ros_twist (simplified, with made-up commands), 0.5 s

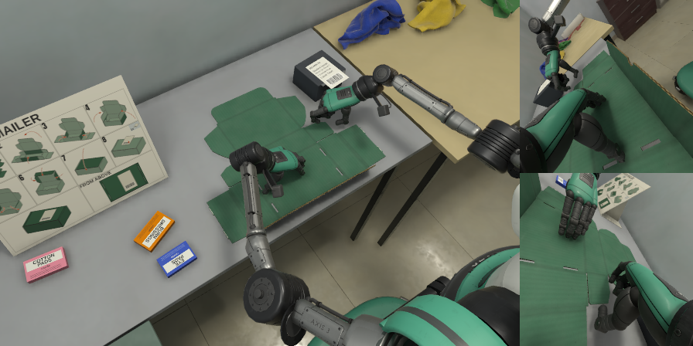R 657 -132 821, 6 13 -99, 47 87 15, 30, tips 16 16 107, 16 78 108, 6 44 74, -10 40 66, -21 39 60. L 562 83 815, 2 -3 -100, -1 100 -3, 96, tips 15 12 123, 21 -106 124, 4 -105 125, -13 -107 122, -28 -104 102. Base. Camera 124 456 1777, 44 -29 -85, -52 -85 2

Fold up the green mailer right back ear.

right_twist: {linear: {x: 0.011, y: -0.001, z: -0.047}, angular: {x: 0.00, y: -0.01, z: 0.02}}
right_gripper: {position: 0.030}
right_thumb: {thumb_x: 0.000, thumb_y: 0.000, thumb_z: 0.000}
right_index: {index_x: 0.000, index_y: 0.000, index_z: 0.000}
right_middle: {middle_x: 0.000, middle_y: 0.000, middle_z: 0.000}
right_ring: {ring_x: 0.000, ring_y: 0.000, ring_z: 0.000}
right_little: {little_x: 0.000, little_y: 0.000, little_z: 0.000}
left_twist: {linear: {x: 0.000, y: 0.000, z: 0.000}, angular: {x: 0.00, y: 0.00, z: 0.00}}
left_gripper: {position: 0.087}
left_thumb: {thumb_x: -0.001, thumb_y: 0.003, thumb_z: 0.000}
left_index: {index_x: 0.000, index_y: 0.000, index_z: 0.000}
left_middle: {middle_x: 0.000, middle_y: -0.004, middle_z: 0.001}
left_ring: {ring_x: 0.000, ring_y: 0.000, ring_z: 0.000}
left_little: {little_x: 0.000, little_y: 0.000, little_z: 0.000}
cmd_vel: {linear: {x: 0.000, y: 0.000}, angular: {z: 0.000}}
